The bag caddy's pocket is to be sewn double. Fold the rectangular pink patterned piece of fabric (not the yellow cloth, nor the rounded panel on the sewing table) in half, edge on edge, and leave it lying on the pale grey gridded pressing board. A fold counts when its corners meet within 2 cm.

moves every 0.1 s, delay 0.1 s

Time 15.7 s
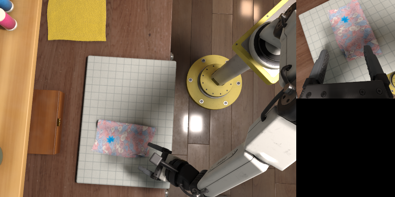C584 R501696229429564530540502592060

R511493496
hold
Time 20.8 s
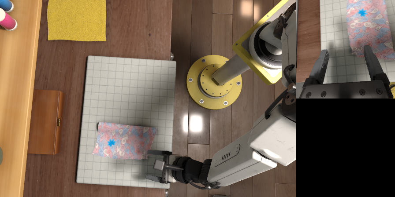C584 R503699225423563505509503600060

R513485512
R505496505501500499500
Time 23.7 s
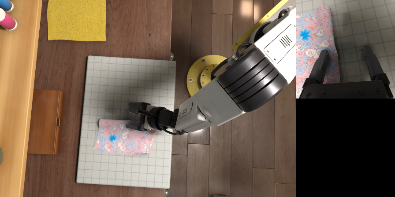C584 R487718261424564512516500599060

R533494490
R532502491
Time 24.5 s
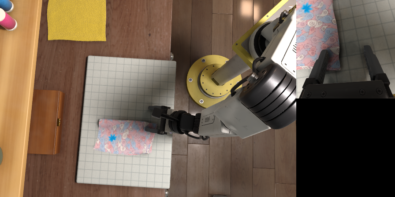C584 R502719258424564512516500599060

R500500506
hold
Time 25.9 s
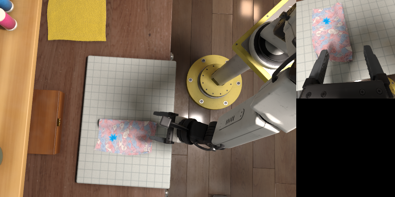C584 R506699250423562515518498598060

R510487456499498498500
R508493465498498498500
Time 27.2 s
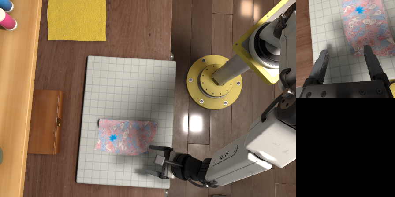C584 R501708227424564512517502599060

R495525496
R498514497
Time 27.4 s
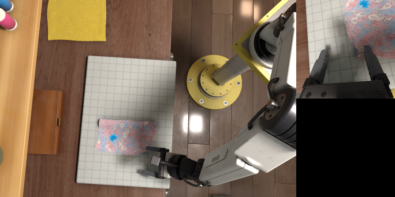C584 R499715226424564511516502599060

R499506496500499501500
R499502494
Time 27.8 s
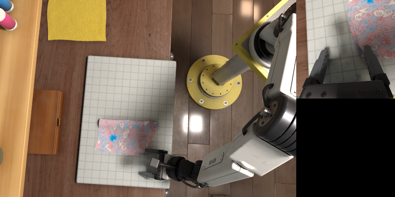C584 R499717224423563510515503599060

R500504495
R500505496
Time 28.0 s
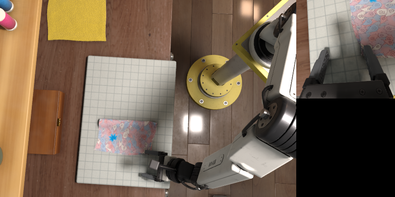C584 R499718222423563510515502599060

R500504498
R500503499
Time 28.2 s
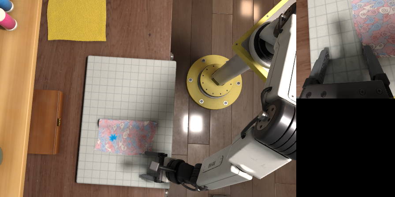C584 R499719222423563510515503599060

R500502500
hold
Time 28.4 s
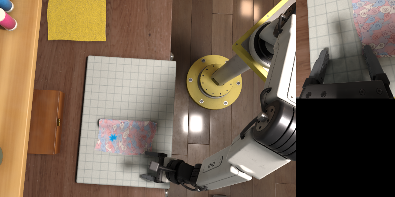C584 R498719222423563510515502599060

hold
R500492500
R501482500
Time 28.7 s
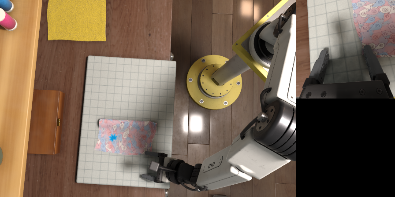C584 R499719222423563510515502599060

R503470503499501500500
R507463506
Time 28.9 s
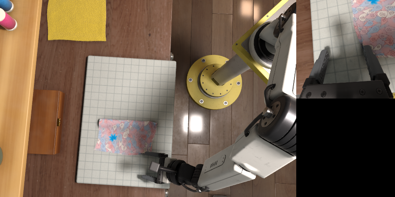C584 R499712222423563510515503599060

R512461511499501500500
R516464515
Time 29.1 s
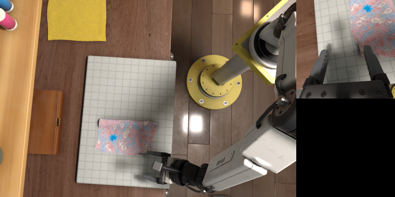C584 R501705223423563510516503599060

R521471519502500499500
R524478521504499498500
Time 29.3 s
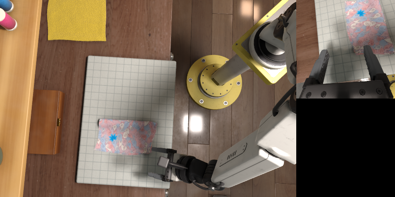C584 R505698227423563510516504599060

R516488514
R505496506
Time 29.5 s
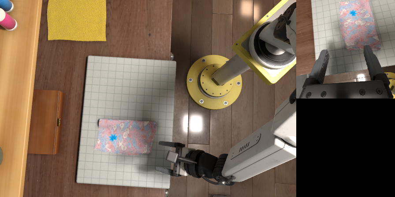C584 R510694231424564511515500599060

hold
hold
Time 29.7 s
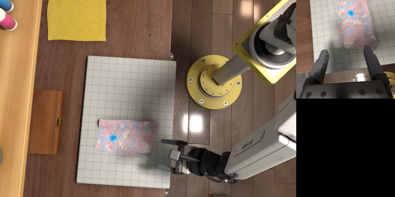C584 R510694232424564511515500599060

hold
hold
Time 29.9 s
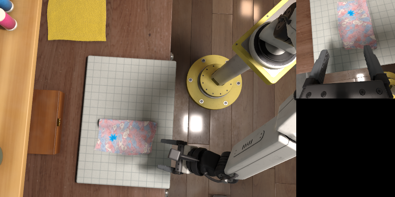C584 R510694232424564511515500599060

hold
hold
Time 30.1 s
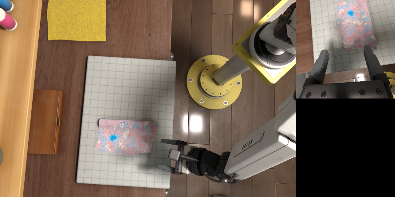C584 R510694232424564512515500599060

hold
hold
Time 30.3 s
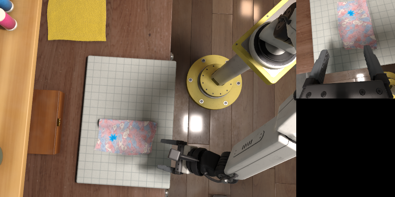C584 R510694232424564512515500599060

hold
hold
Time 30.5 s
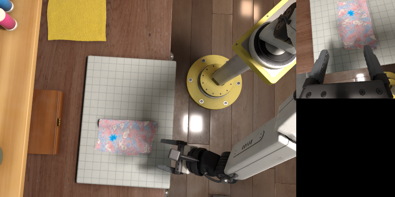C584 R510694232424564512515500599060

done
